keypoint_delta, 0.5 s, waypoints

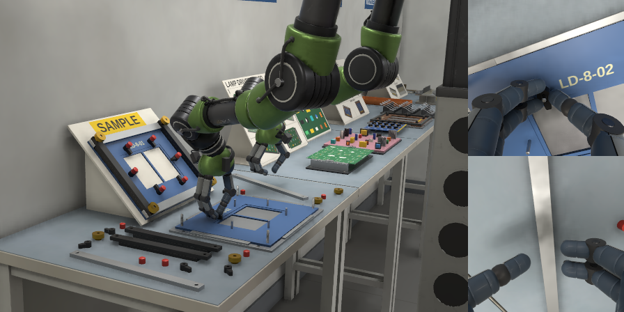R 107 435 1713, -2 100 -1, -77 -2 -64, 29, tips 0 -24 130, 12 22 130, -12 22 130. L -31 446 1398, 0 100 0, 78 0 63, 4, tips 0 11 146, 12 -9 147, -12 -10 147. Base. Camera 468, 1 22 98, 100 -3 0

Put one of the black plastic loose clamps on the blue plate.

R500500500503501503496500497t500500500i500501500m500501500 L500502500511500509489500491t500508500i500492500m500492500 B499500500
